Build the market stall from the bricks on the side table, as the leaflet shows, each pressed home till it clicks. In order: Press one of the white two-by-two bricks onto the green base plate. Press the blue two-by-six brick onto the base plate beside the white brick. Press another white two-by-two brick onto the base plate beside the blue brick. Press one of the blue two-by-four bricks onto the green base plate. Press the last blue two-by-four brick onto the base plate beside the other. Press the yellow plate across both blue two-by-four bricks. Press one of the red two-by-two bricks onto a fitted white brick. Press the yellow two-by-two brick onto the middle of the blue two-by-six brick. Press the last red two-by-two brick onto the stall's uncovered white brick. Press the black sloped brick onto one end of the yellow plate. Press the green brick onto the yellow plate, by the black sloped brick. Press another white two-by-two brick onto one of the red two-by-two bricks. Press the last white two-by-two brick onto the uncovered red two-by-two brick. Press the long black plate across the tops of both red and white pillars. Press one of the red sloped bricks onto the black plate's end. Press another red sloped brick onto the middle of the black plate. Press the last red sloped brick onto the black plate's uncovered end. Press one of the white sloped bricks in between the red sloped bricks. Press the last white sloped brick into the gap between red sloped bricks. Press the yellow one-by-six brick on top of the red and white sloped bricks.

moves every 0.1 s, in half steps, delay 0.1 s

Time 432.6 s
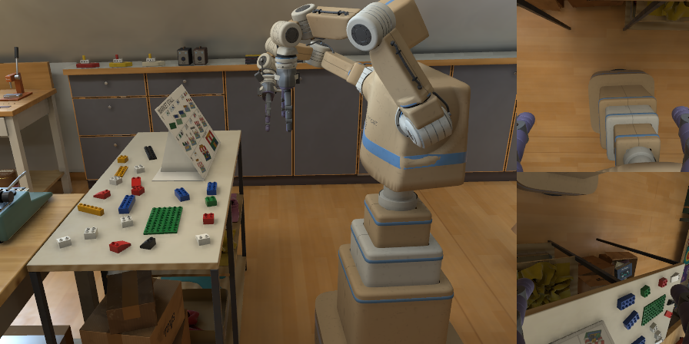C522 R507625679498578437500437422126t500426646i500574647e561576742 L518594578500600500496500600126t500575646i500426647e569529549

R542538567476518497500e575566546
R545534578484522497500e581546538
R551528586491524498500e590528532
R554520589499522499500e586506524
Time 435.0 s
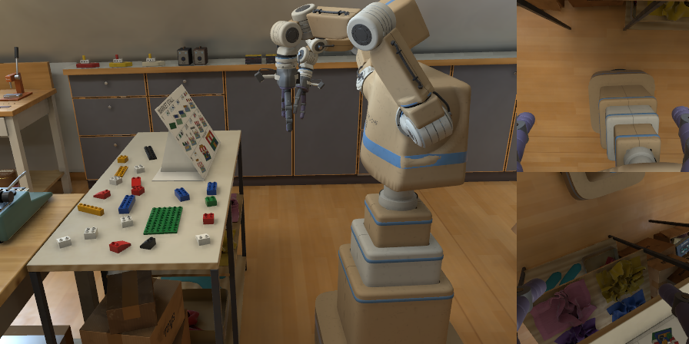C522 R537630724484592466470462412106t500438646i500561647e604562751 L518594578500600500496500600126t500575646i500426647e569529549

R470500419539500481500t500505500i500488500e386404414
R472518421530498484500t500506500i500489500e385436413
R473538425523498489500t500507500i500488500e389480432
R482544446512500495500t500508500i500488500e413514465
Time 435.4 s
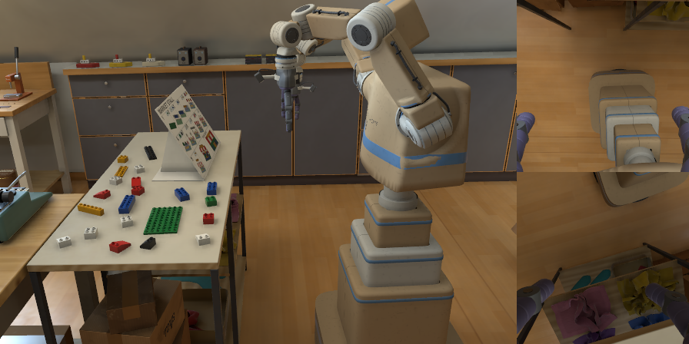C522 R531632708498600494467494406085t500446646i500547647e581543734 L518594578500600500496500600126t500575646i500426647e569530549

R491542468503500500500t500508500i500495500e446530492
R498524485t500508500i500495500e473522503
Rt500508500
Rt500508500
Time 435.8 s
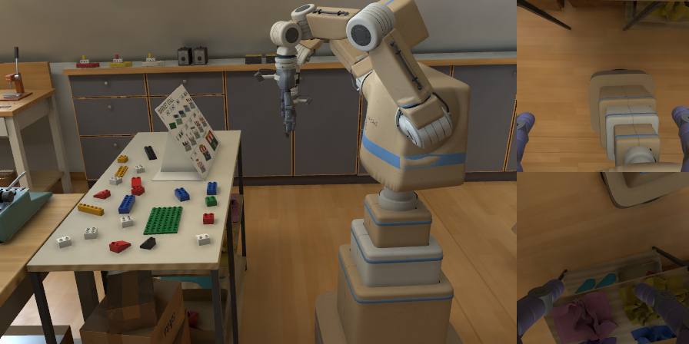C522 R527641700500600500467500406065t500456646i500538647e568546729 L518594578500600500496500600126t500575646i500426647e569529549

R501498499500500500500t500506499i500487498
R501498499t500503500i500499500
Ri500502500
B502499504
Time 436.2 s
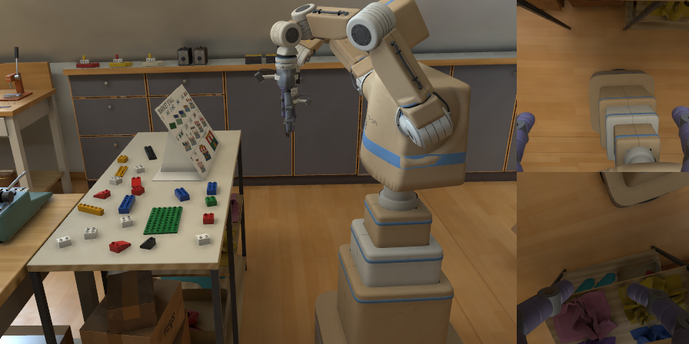C522 R527641700500600500467500406049t500464646i500530646e567546730 L518594578500600500496500600126t500575646i500426647e569529549

B504497512
B507496520
B510494529
B513493537
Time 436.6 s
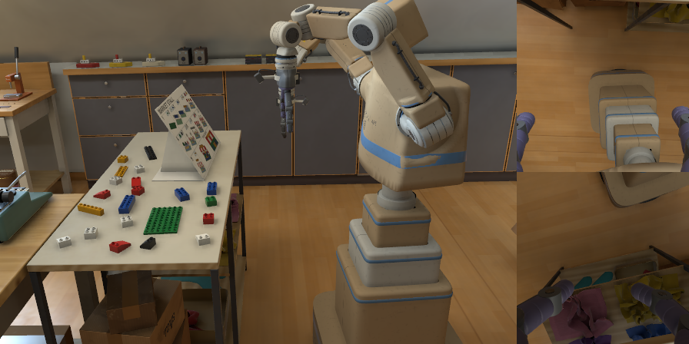C522 R523641698500600500470500404054t500464646i500535646e562546729 L518594576500600500493500600126t500575646i500426647e569529549

B516491545
B519490553
B521489558
B524488564
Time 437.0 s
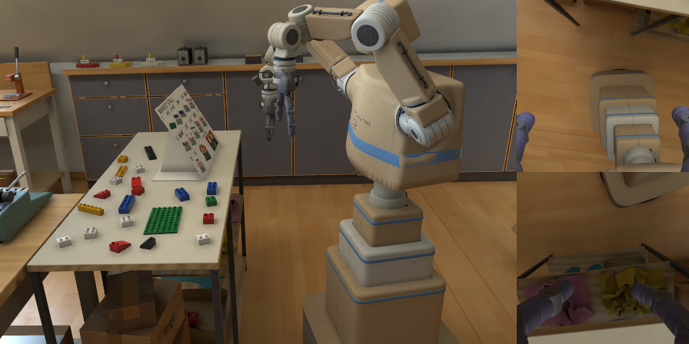C522 R505641688500600500483500401054t500464646i500535646e540546724 L516594567500600500480500598126t500575646i500426647e571529547

B526487570
B527486573
B528485577
B529485581
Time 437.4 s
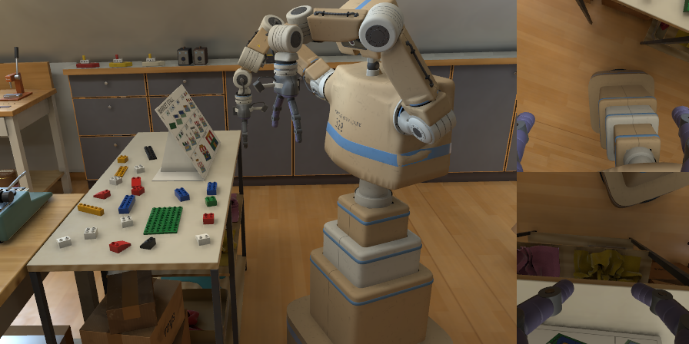C522 R481641669500600500504500400054t500464646i500535646e508546711 L517594552500600500460500592126t500575646i500426647e575529544

B530485581
B531485583
B530485582
B530485582
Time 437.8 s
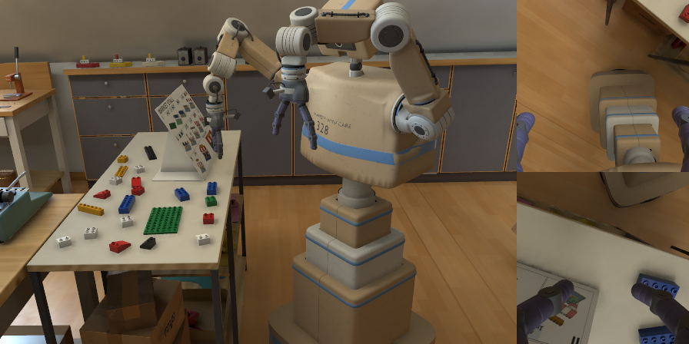C522 R458641640500600500528500404054t500464646i500535646e474546688 L521594536500600500439500579126t500575646i500426647e580529542

B528486578
B528486577
B526486572
B524487566
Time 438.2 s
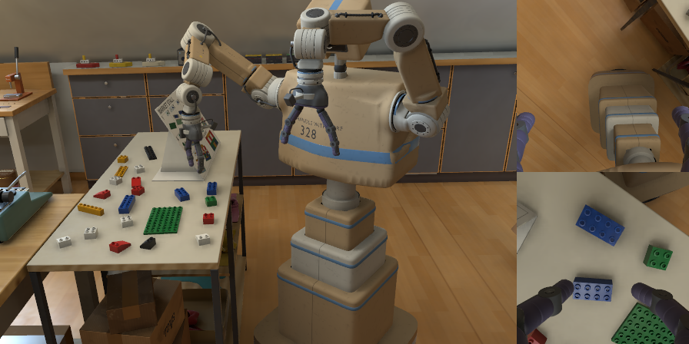C522 R443641607500600500551500414054t500464646i500535646e447546657 L530594521500600500422500562126t500575646i500426647e585529541

B523488562
B521489556
B518491549
B515492541
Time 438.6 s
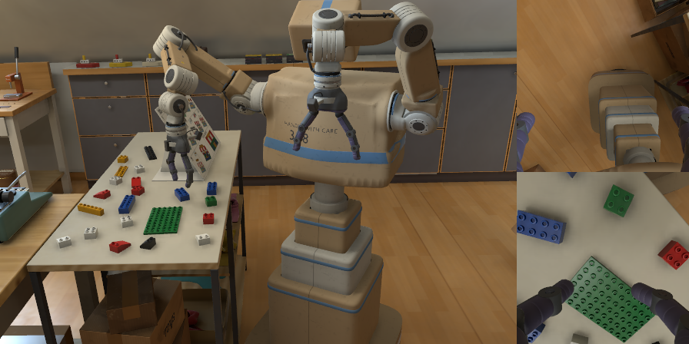C522 R437641580500600500566500425054t500464646i500535646e431546629 L538594511500600500411500546126t500575646i500426647e589529541

B511494532
B509495525
B506496517
B503498508
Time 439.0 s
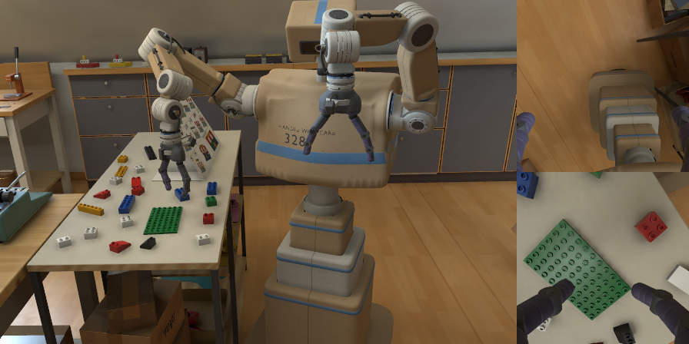C522 R437641564500600500573500432054t500464646i500535646e425546613 L544594507500600500407500537126t500575646i500426647e591529542

hold
hold
hold
hold
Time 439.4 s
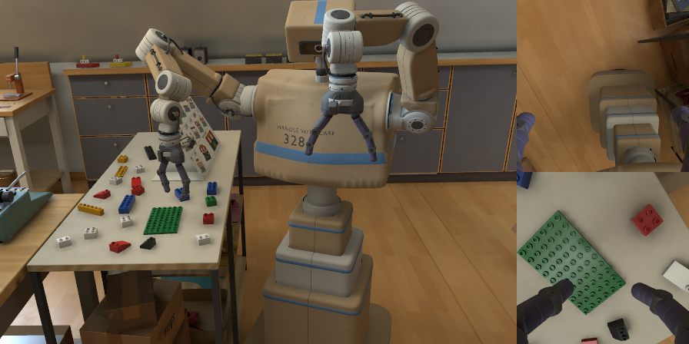C522 R436641562500600500574500433054t500464646i500535646e424546611 L545594506500600500406500535126t500575646i500426647e591529542

R482498517500494500500
R461496535500484500500
R437496559499476501500
R422496578499470501500
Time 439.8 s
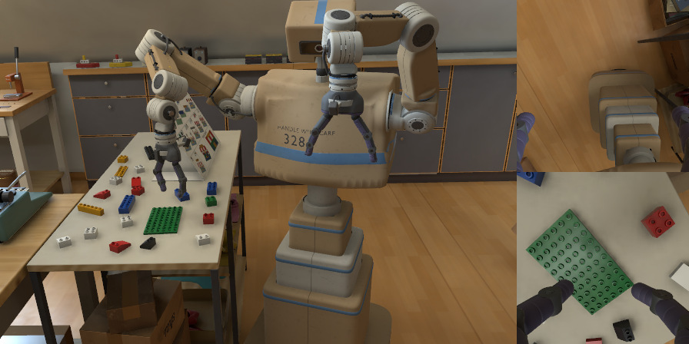C522 R432641565500600500578500437054t500464646i500535646e422547615 L545594506500600500406500535126t500575646i500426647e591529542

R417496589501466501500
R419496594501464501500e497516584
R426496597500464503500e517496577
R430496601502466504500e522492574
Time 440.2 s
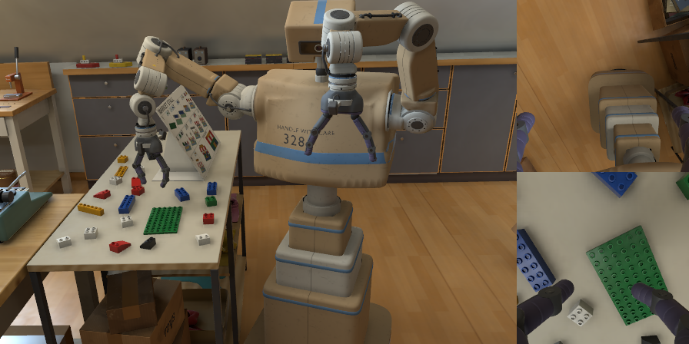C522 R414641583502600499591498458054t500464646i500535646e418554636 L545594506500600500406500535126t500575646i500426647e591529542

R432494608502466504500e528492568
R437494612502466504500e532490561
R445496612502466504500e534488552
R451496617503464503500
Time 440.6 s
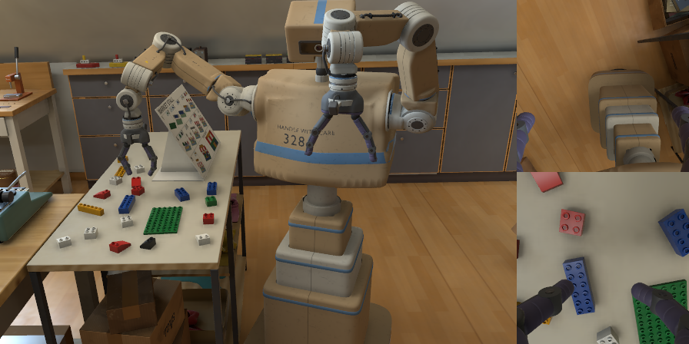C522 R400641605501600499599499483054t500464646i500535646e424552652 L545594506500600500406500535126t500575646i500426647e591529542

R457496617503466503500
R461498618502466504500
R465506622500466503500
R471514622501466501500
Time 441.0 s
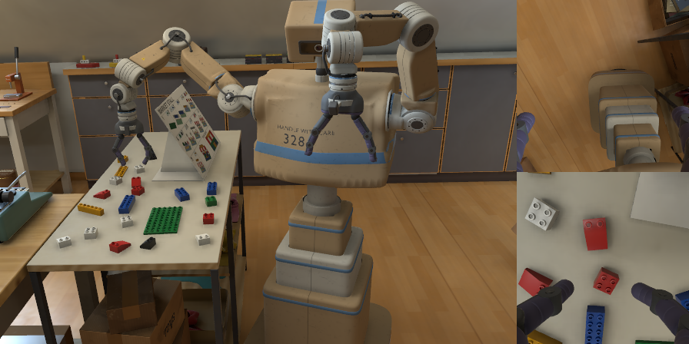C522 R390641630501600499599499510054t500464646i500535646e432550661 L545594506500600500406500535126t500575646i500426647e591529542

R477522624503466503500
R482528621502466504500
R487528610500470503500
R491526594503474503500
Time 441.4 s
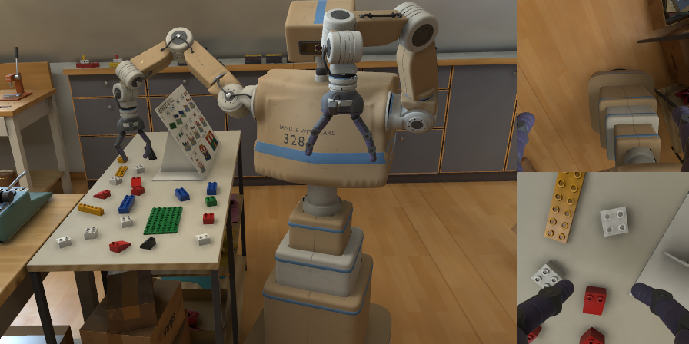C522 R385647656501600499594500535054t500464646i500535646e435551666 L545594506500600500406500535126t500575646i500426647e591529542

R496520564503482503500
R499514537501490501500
R501504517
hold
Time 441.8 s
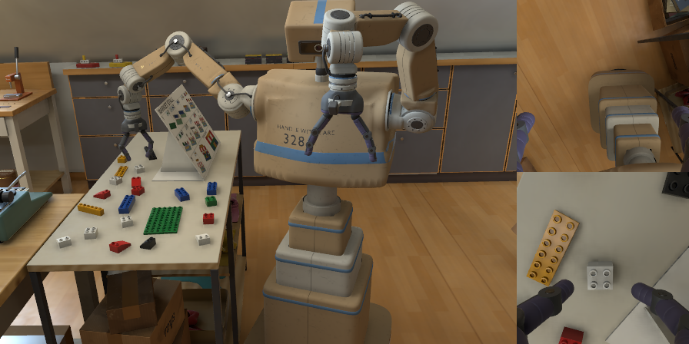C522 R383652671501600499588500548054t500464646i500535646e434554668 L545594506500600500406500535126t500575646i500426647e591529542

hold
hold
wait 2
R500496500
hold
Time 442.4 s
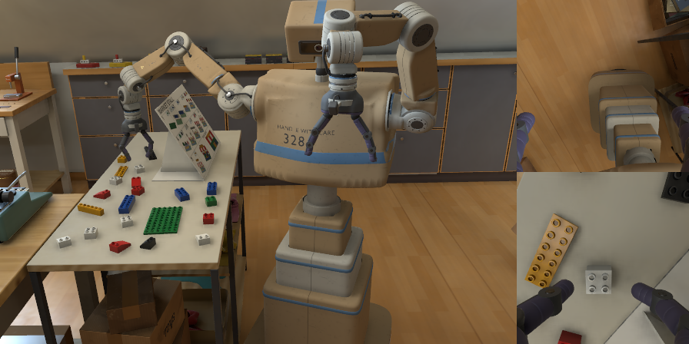C522 R383652672500600500588500548054t500464646i500535646e434554668 L545594506500600500406500535126t500575646i500426647e591529542

hold
hold
R501502487500496500500
R499508477500492500500
R499518483
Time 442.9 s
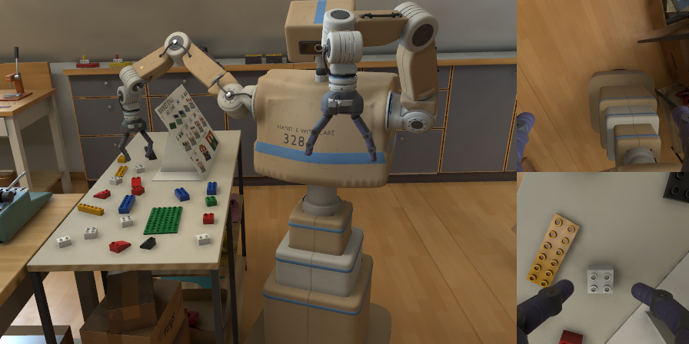C522 R382653670501600500587500549054t500464646i500535646e433555668 L545594506500600500406500535126t500575646i500426647e591529542

R500524494
R503524500
R503520500
R503510500
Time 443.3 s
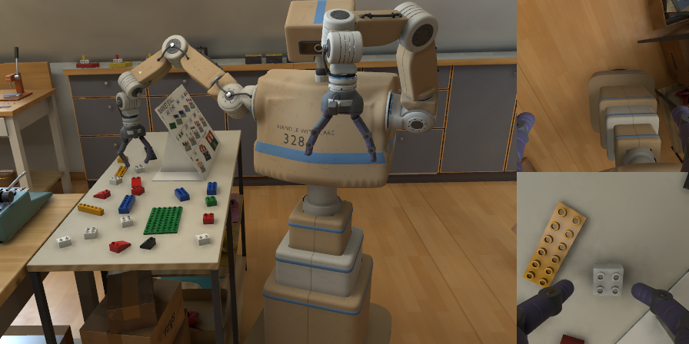C522 R382658668501600500586499551054t500464646i500535646e431557668 L545594506500600500406500535126t500575646i500426647e591529542

hold
hold
hold
Rt500505500i500495500
hold
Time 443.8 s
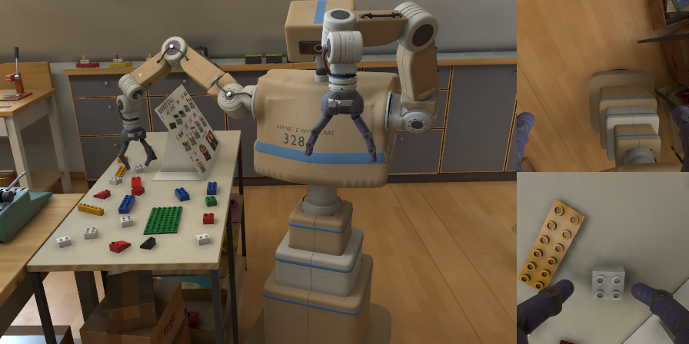C522 R382660668501600500586499551054t500464646i500535646e431558668 L545594506500600500406500535126t500575646i500426647e591529542

Rt500505500i500495500
Rt500505500i500495500
Rt500505500i500495500
Rt500505500i500495500
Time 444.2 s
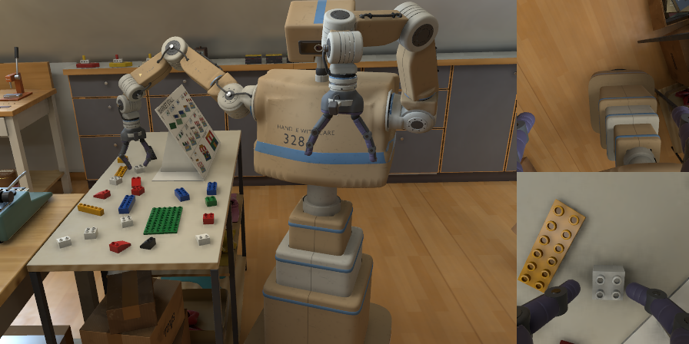C522 R382660668501600500586499551041t500471646i500529647e431558668 L545594506500600500406500535126t500575646i500426647e591529542

Rt500505500i500495500
Rt500505500i500495500
Rt500505500i500495500
Rt500505500i500495500
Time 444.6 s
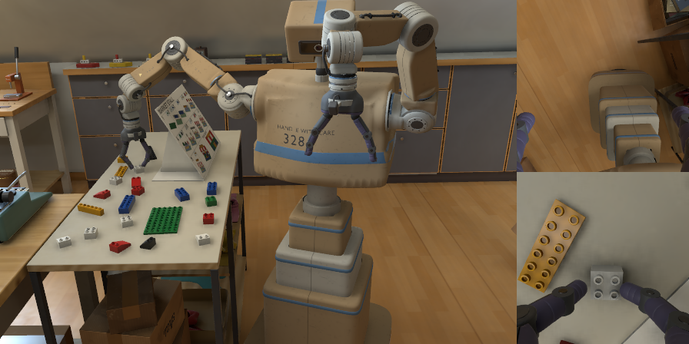C522 R382660668501600500586499551029t500478646i500523647e431558668 L545594506500600500406500535126t500575646i500426647e591529542

Rt500505500i500495500
Rt500505500i500495500
Rt500501500i500499500
Rt500507497i500490496
Rt500508497i500488496
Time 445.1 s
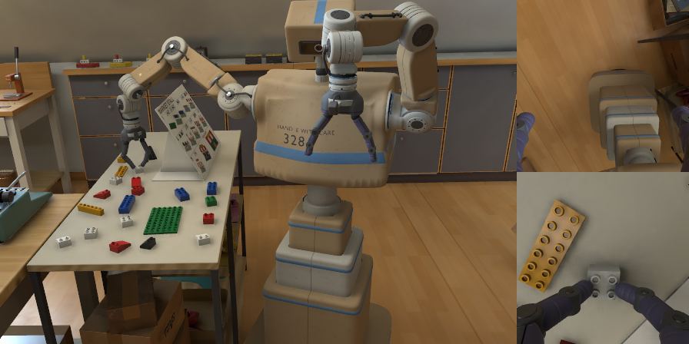C522 R382659668501600500586499551018t500484646i500518646e431558668 L545594506500600500406500535126t500575646i500426647e591529542

Rt500508497i500488496
Rt500507498i500488496
Rt500508497i500487495
Rt500509497i500485495
Rt500510496i500484494
Rt500511496i500483493
Ri500482492
Rt500512495i500480492
Rt500513494i500479491
Rt500514494i500478490
Rt500515493i500477489
Rt500512494i500480491
Rt500499499i500495497
R501498501t500484500i500512500
Rt500479501i500519501
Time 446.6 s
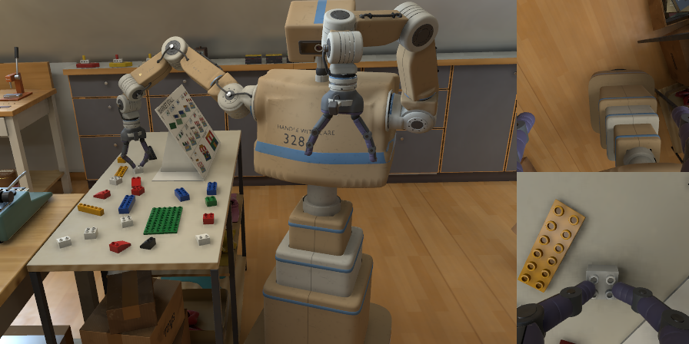C522 R382659668501600500586499551016t500484645i500516645e431558668 L545594506500600500406500535126t500575646i500426647e591529542

Rt500480501i500520501
Rt500491500i500511500
Rt500498500i500504500
hold
